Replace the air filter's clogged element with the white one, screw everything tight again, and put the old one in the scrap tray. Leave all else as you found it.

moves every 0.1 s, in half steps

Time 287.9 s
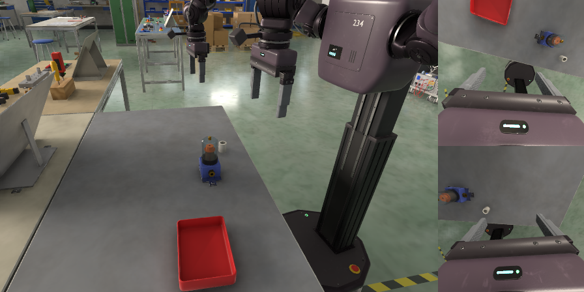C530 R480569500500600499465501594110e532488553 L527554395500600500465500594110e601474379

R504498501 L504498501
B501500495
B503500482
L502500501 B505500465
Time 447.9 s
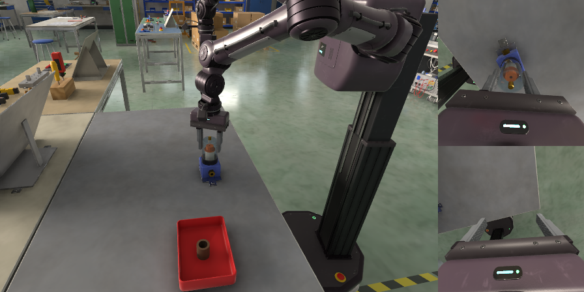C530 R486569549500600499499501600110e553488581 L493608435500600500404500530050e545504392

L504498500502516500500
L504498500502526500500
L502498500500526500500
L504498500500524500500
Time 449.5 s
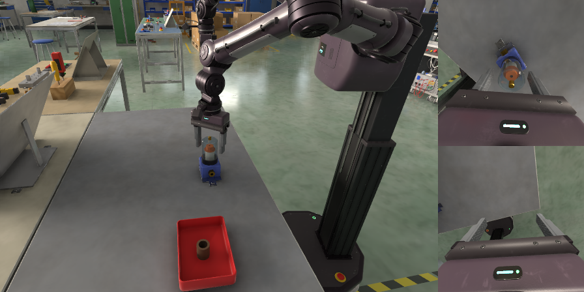C530 R487569549500600499499501600110e554488581 L494608435500600500412500547075e545502393

L502462500
L504434498
L504412498
L502412500e516454506
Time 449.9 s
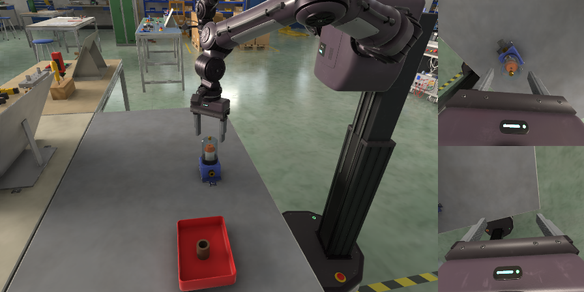C530 R486569549500600499499501600110e554488581 L494595435500600500412500547075e548496391

L502426500
L502448500
L502466500
L502480500
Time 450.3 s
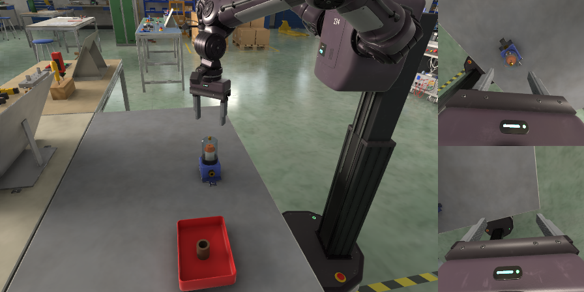C530 R487569549500600499499501600110e553488581 L494582435500600500412500547075e551489391

L504486498
hold
hold
L502500500
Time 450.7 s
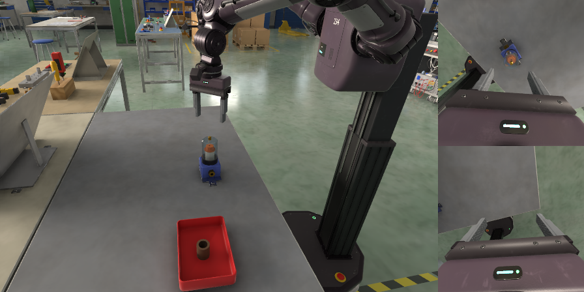C530 R487569549500600499499501600110e553488581 L494581435500600500412500547075e551489391

hold
hold
hold
hold
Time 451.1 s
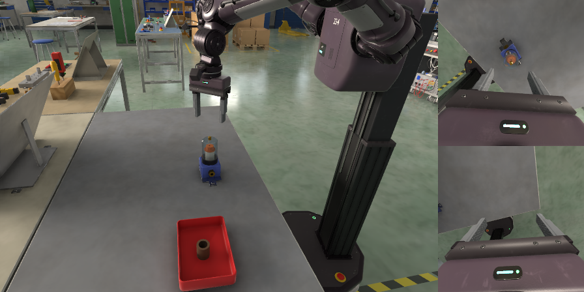C530 R486569549500600499499501600110e553488581 L493581435500600500412500547075e551489392

hold
hold
hold
hold
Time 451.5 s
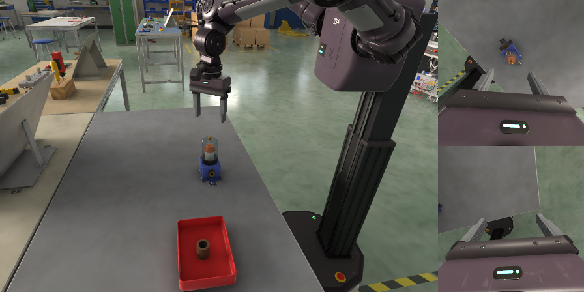C530 R486569549500600499499501600110e553488581 L494581435500600500412500547075e551489392

done
